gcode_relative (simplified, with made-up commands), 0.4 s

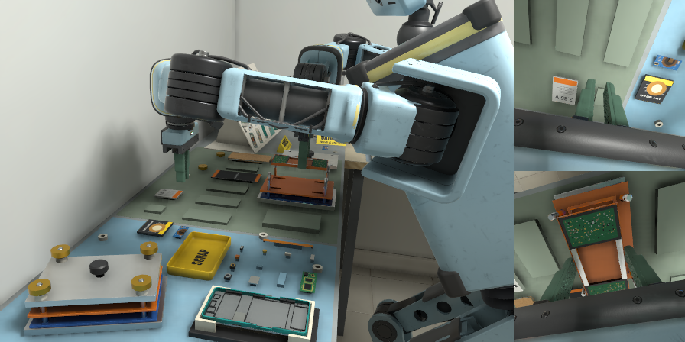R 377 -67 871, 1 -1 -100, -30 95 -1, 67. L 595 159 850, 0 0 -100, -29 96 0, 14. Base. Camera -13 914 1221, 44 -83 -35, -87 -48 3

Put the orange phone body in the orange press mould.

T1 G91 G1 X-8.7 Y-2.6 Z-34.0 A0.0 B0.0 C0.0 S61.7
